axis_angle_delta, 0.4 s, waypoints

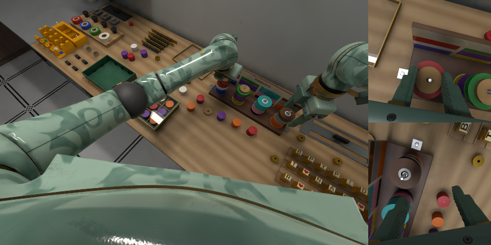R 405 -312 143, -1 1 -100, -100 -1 1, 65. L 580 -103 105, 43 -25 -86, -50 -87 1, 35. Base. Camera 121 8 569, 43 6 -90, 14 -99 0

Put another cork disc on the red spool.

right position: 0.1 0.0 0.0; gripper: 5.3
left position: 0.0 0.0 -0.1; rotation: 0.93 0.19 0.30 0.1; gripper: 4.7
base: 0.0 0.0 0.0
